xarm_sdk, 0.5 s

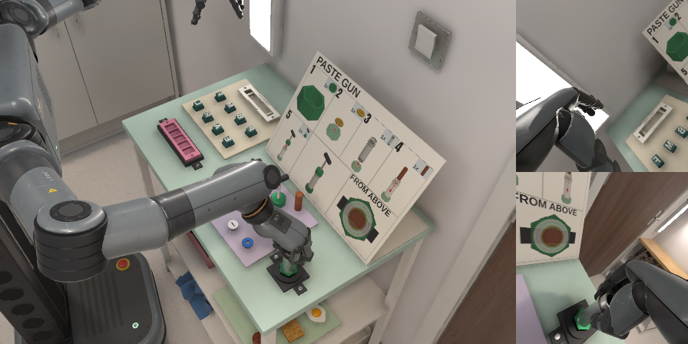R 539 -396 92, 4 0 -100, 72 -70 3, 19, tips 16 28 123, 25 63 125, 6 64 125, -13 40 63. L 570 219 269, 0 0 -100, -100 0 0, 96, tips 17 13 122, 29 -106 123, 6 -107 125, -18 -107 121. Base. Camera 286 -934 1038, 21 61 -76, 95 -32 0
right.set_servo_cartesian([539.0, -396.1, 92.0, 178.4, -1.5, 45.8])
right.set_gripper_position(168)
right.move_thumb(16.1, 28.4, 123.2)
right.move_index(25.0, 63.2, 124.6)
right.move_middle(5.6, 64.4, 124.6)
right.move_ring(-13.2, 40.3, 62.5)
left.set_servo_cartesian([569.6, 219.4, 268.8, -180.0, 0.0, -89.9])
left.set_gripper_position(850)
left.move_thumb(16.9, 12.7, 121.9)
left.move_index(29.1, -106.0, 123.5)
left.move_middle(5.6, -106.9, 124.6)
left.move_ring(-18.0, -107.0, 121.0)
base.move(0.0, 0.0, 0.0)

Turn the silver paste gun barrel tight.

right.set_servo_cartesian([540.6, -399.7, 91.7, 177.7, -1.2, -16.5])
right.set_gripper_position(29)
right.move_thumb(19.1, 45.9, 117.7)
right.move_index(24.0, 56.1, 122.1)
right.move_middle(5.6, 54.5, 120.6)
right.move_ring(-13.2, 40.8, 58.1)
left.set_servo_cartesian([570.6, 219.4, 268.2, -180.1, 0.0, -89.9])
